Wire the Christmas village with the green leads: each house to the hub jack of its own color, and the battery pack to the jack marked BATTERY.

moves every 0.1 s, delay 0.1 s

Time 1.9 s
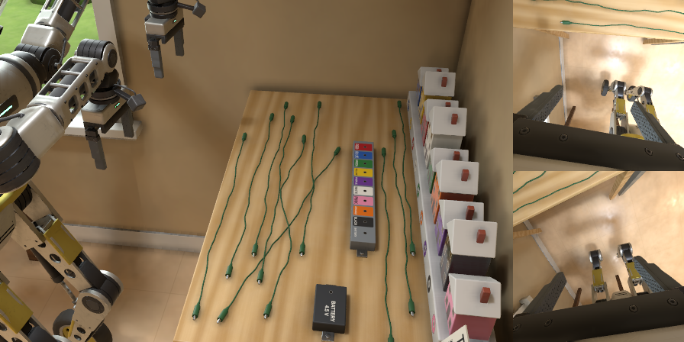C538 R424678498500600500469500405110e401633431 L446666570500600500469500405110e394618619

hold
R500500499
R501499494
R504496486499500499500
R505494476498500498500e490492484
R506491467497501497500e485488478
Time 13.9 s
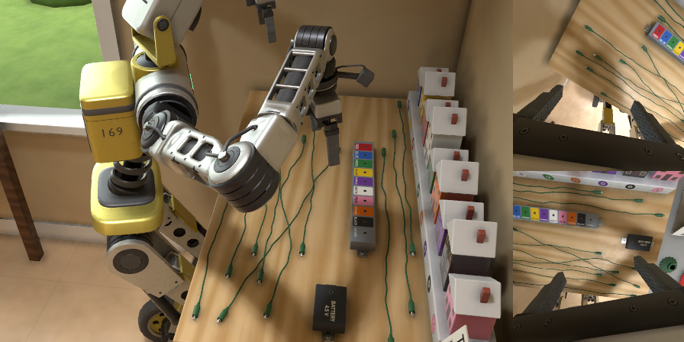C538 R532664479513599502518500402110e493634417 L508664612514599502517500402110e451634657

B505500484
B505500483
B505500484
B505500485
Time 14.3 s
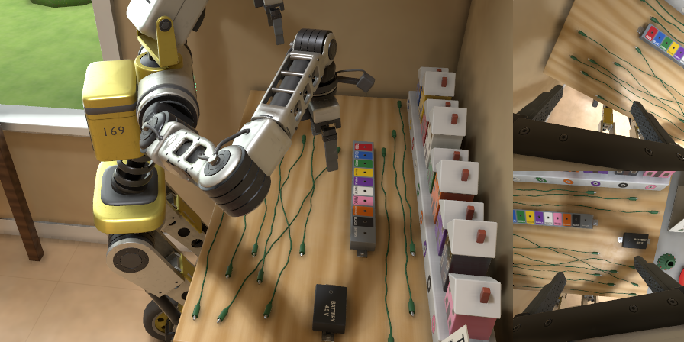C538 R531664475514599502512500401110e489634415 L515664609514599502512500401110e460634656

B504500487
B503500489
B502499491
B502499494
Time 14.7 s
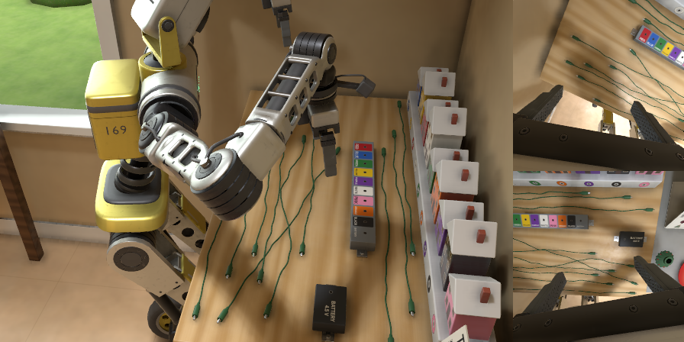C538 R531664472514599501509500400110e487634413 L518664606514599501509500400110e465634656

hold
hold
hold
hold
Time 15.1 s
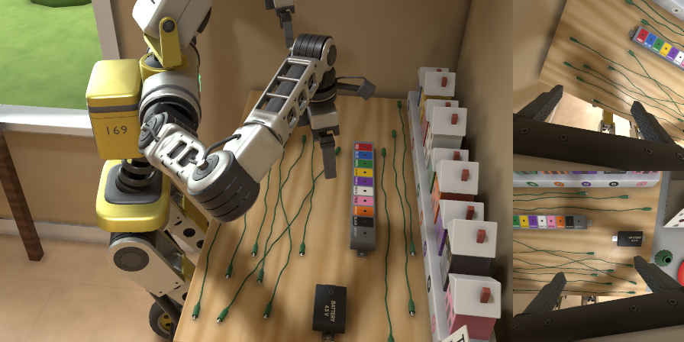C538 R531664471514599501509500400110e487634413 L519664606514599501508500400110e466634655

hold
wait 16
B500500495
B499500482
B498500463
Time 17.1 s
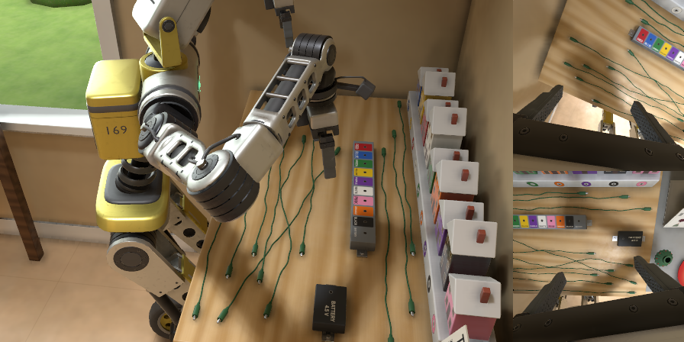C538 R530664470514599501508500400110e484634412 L520664605514599501507500400110e469634655

R499500499 L500500499 B497500448
B496500441
R500500499 L501500499 B496500443
B497500453
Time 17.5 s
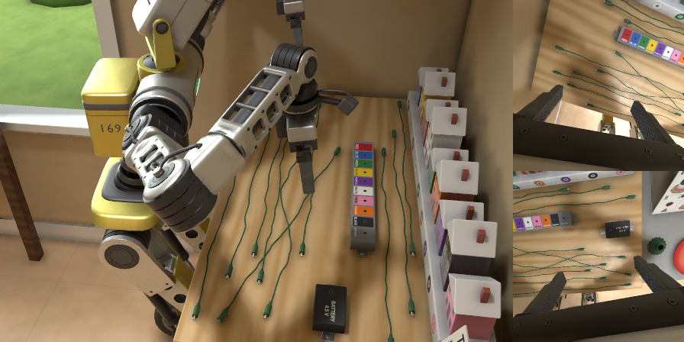C538 R518664457514599499492500400110e463634406 L529664591514599499492500400110e487634648

L500500500 B498500470
hold
R501500502 L499500502
hold
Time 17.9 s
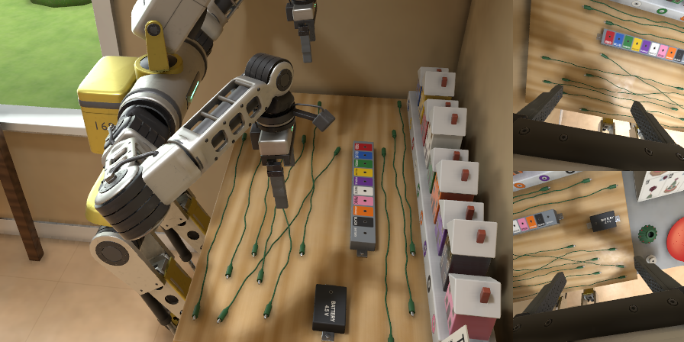C538 R512664451514599498485500401110e455634405 L532664585514599498485500401110e493634646

hold
hold
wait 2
R500501500 L500501500
R500506500e500506500 L500506500e500506500
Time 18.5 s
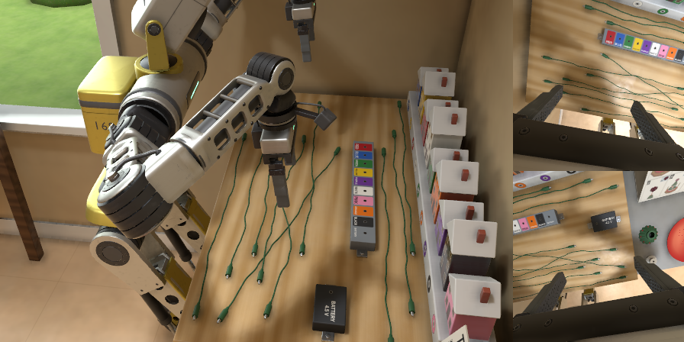C538 R512664451514599498485500401110e456634405 L532664585514599498485500401110e492635646

R500515500e500515500 L500515500e500515500
R500523500e500522500 L500523500e500522500
R500526500e500524499 L500526500e500524501
R500523500e500522499 L500523500e500522501
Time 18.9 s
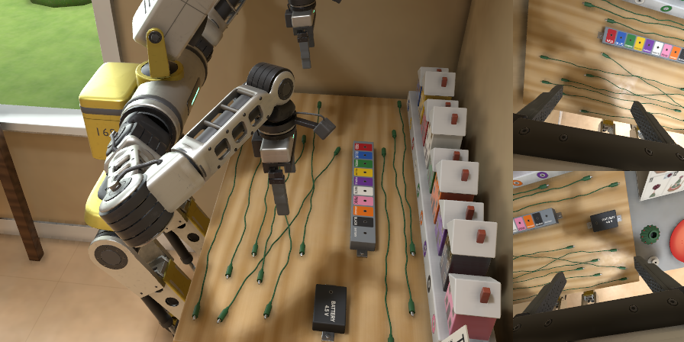C538 R512672451513599498485500401110e456642405 L532672585514599498485500401110e492643646

R500521500e500520500 L500521500e500520500
R500517500e500518501 L500517500e500519499
R500509500e500513501 L500509500e500513499
hold
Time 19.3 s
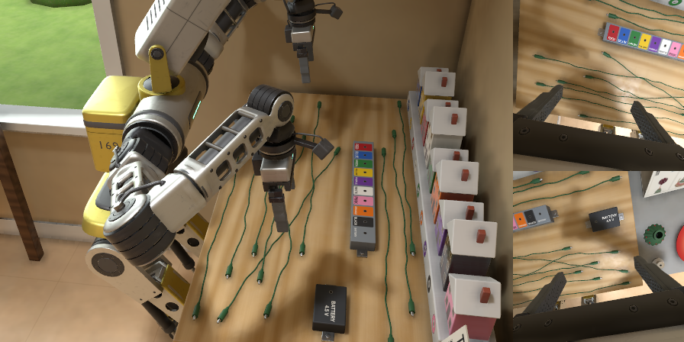C538 R512680451513599498485500401110e456649405 L532680585514599498485500401110e492650646

R500499500
hold
hold
R507507499500504500500 L506506502501495499500
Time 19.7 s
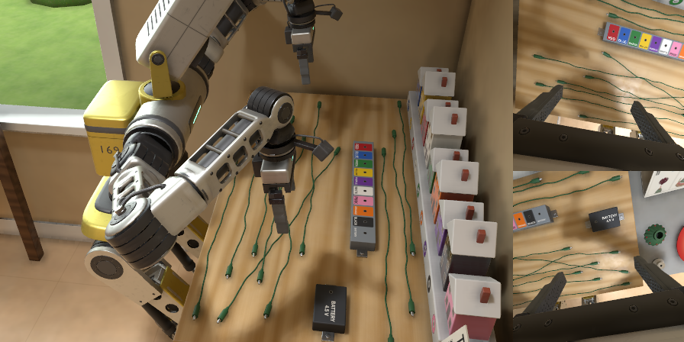C538 R512680451514599498485500401110e456649405 L532680585514599498485500401110e492650646

R515514497499509499500 L514512504502490497500
R527524496498516498500 L524520507504483495500
R535531495497521497500 L531526509506477493500
R540535494497524496500 L536529510507474491500
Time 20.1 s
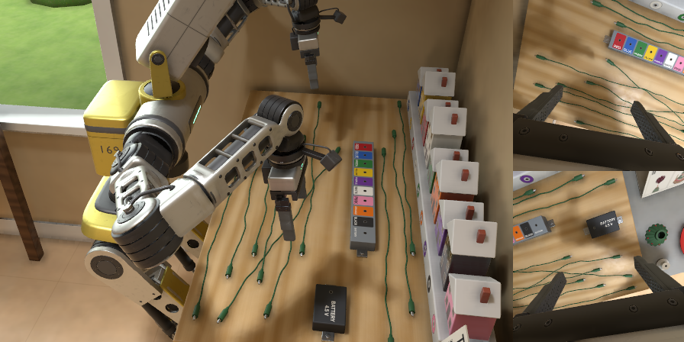C538 R520687450515599494469498405110e462650407 L539686587519598505504504400110e496651644

R541535493497524496500e527499511 L537530510507474491500
R541535493497525496500e529498514 L537530510506474491500
R541536494497525496500e532501516 L537530511506473491500
R542536494497525496500e535504519 L537530511507473491500
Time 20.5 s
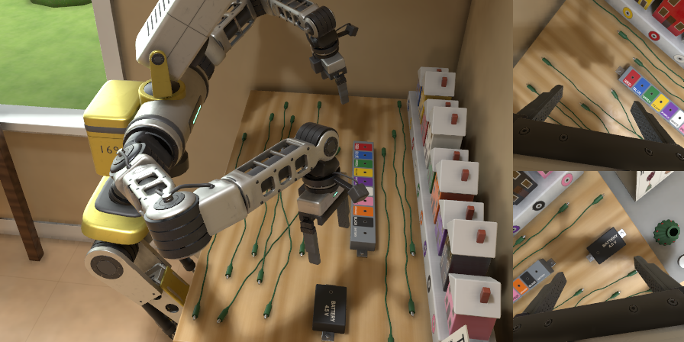C538 R537702447515597483437496422110e474650412 L555699591526594523542511410110e504651638

R542536493496524496460 L537530510507473491460
R542534493496524496460 L537530510507473491460e528503472
R543532494497525496460 L537530510506473491460e529505468
R544530494497525496463 L538528509506473491460
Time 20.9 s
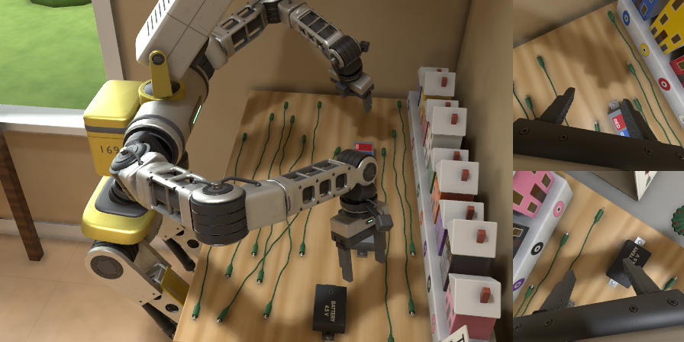C538 R555717444511596473414496450056e490653422 L571712595524587543575511435055e516653626

R543527494497523496500 L539527507506474491476
R535520495498518497500 L539525505507475491500
R524512497499512497500 L538522504506476492500
R513505499499506498500 L531516502505480493500
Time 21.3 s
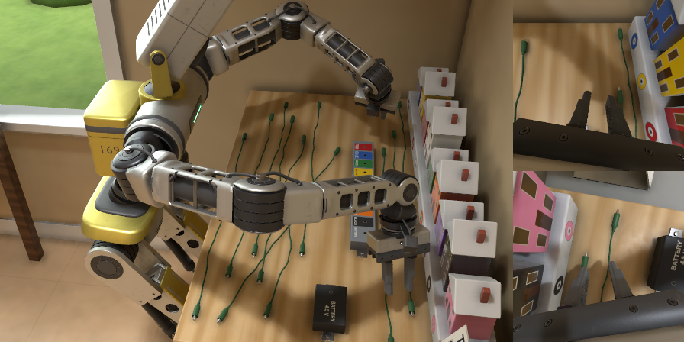C538 R571727441506594467402499478033e502660434 L587723597515580558595505469025e527661608

R505502499 L522511501503486495500
L511506500501493497500
L504502500500498499500
hold
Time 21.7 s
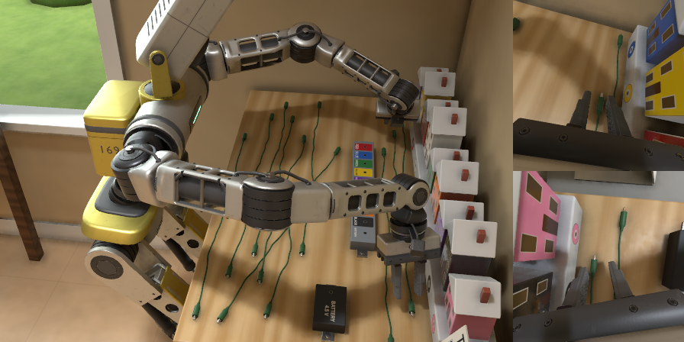C538 R573728440506594466402500481033e503661435 L595727598509577563599500486025e530666599

L500499500500500500500
L500500499
R502505500 L502505499
R504511500500501500500 L503512498
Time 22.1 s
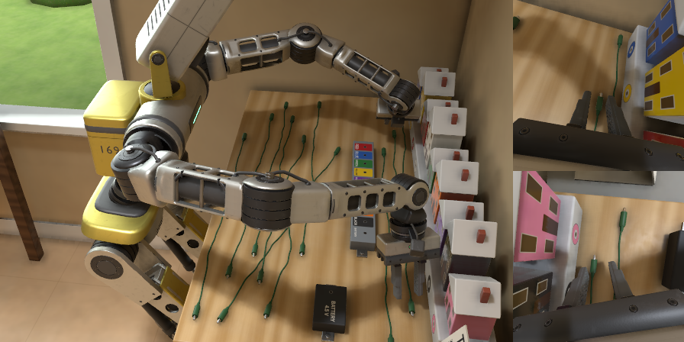C538 R573729440506594466402500481033e503661435 L596728597509577563599500486025e531666598

R505518500 L505519498
R505521500 L505523498500499500500
R503519500 L503519499
R502512500 L501512500
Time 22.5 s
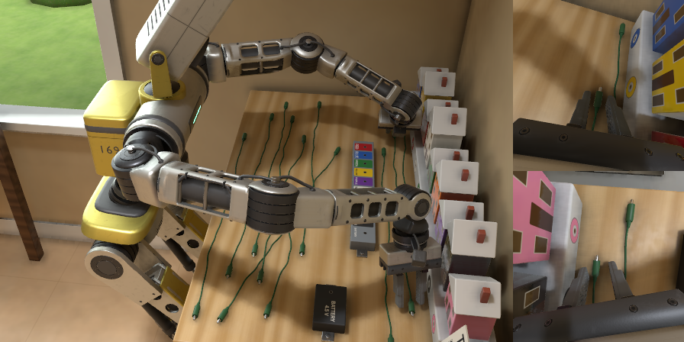C538 R575737440506594466402500482033e506666437 L597736597508577563599500487025e532672594

R501505500 L500505500
R500502500500500500467 L500502500500500500475
hold
hold
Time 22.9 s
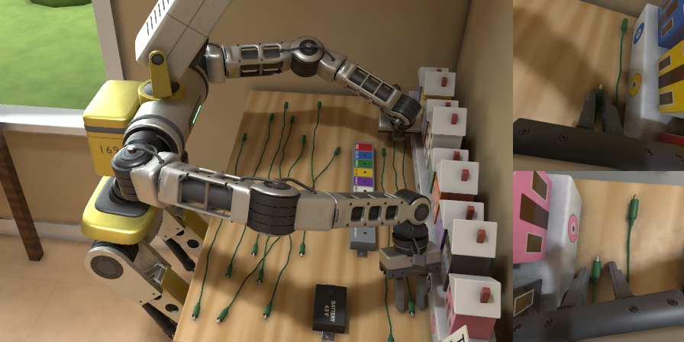C538 R575738440506594466402500482033e506667438 L597737597508577564599500487011e532673593

hold
hold
hold
hold
hold
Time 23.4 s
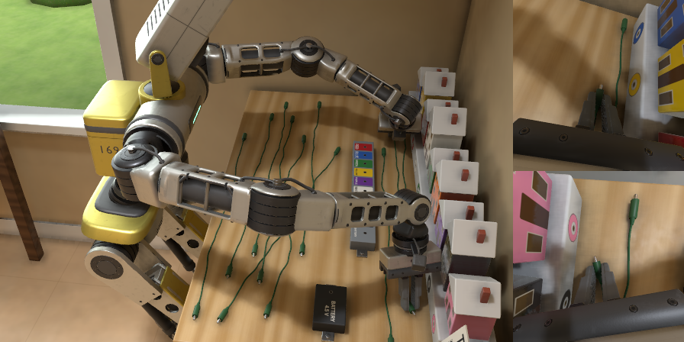C538 R575738440506594466402500482011e506667438 L597737597508577564599500487011e532673593

hold
R498499501 L499499500
R496496502 L497496499
R494490503500497500500 L492488497497498498500
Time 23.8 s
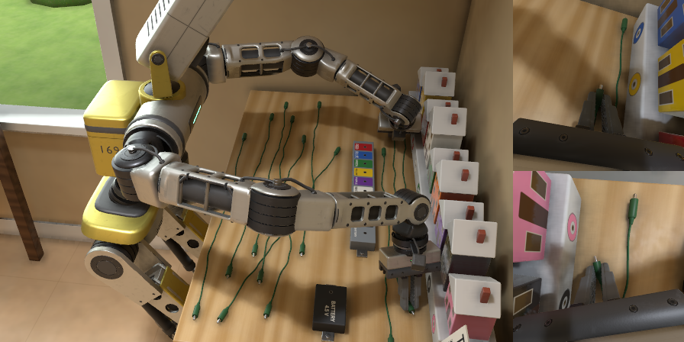C538 R575737441506594466402499482011e506666437 L597737597508577564599500487011e532672594

R492486504500494500500 L487480493493496496500
R492485505500490500500 L482475485488493494500
R492487504500486500500 L480474474483489492500
R494487503501484500500 L480475462481487490500
